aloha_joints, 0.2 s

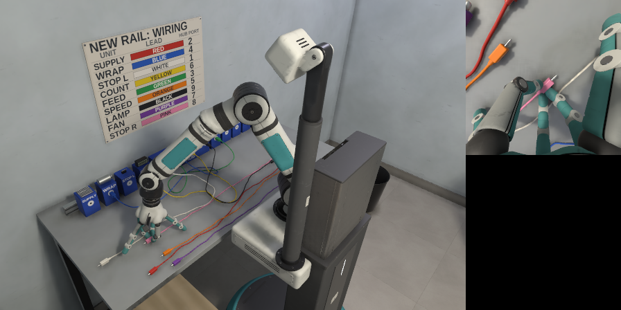R joints -46 22 113 10 39 48, 394 386 16, 0 15 -99, 99 -16 -2, 10, tips 0 -14 147, 112 -36 129, 7 9 147, -8 10 146, -112 -36 129. Torso joints 543. Base. Camera -408 812 969, 57 -60 -57, -72 -69 1
[-0.805, 0.378, 1.977, 0.168, 0.681, 0.838, 0.06, 0.000, -0.014, 0.147, 0.112, -0.036, 0.129, 0.007, 0.009, 0.147, -0.008, 0.010, 0.146, -0.112, -0.036, 0.129, 0.543, 0.000, 0.000, 0.000]

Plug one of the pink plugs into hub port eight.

[-0.804, 0.351, 1.969, 0.164, 0.716, 0.843, 0.00, 0.000, -0.004, 0.142, 0.106, -0.034, 0.134, 0.003, 0.002, 0.142, -0.002, 0.004, 0.143, -0.106, -0.034, 0.135, 0.543, 0.000, 0.000, 0.000]
